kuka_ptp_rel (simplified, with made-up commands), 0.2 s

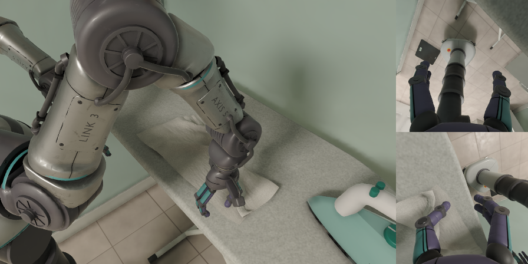R joints 170 24 -46 128 -15 -38 -170, 156 -356 941, -12 12 -99, -67 73 17, 33, tips 0 -22 96, 8 22 97, -8 22 97. L joints 117 3 70 114 109 63 11, 223 -29 927, 0 0 -100, 0 -100 0, 83, tips 0 50 96, 8 -49 97, -8 -49 97. Torso joints 308. Camera -152 -463 1404, 69 30 -66, 35 -94 -6

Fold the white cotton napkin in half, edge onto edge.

R: PTP_REL {A1 -0.42, A2 -0.04, A3 0.85, A4 -0.26, A5 0.35, A6 0.15, A7 0.71}
R: GRIP(34.2)
R: SET_thumb({thumb_x 0.0, thumb_y -1.1, thumb_z 0.3})
R: SET_index({index_x 0.0, index_y 1.5, index_z 0.0})
R: SET_middle({middle_x 0.0, middle_y 1.1, middle_z -0.3})
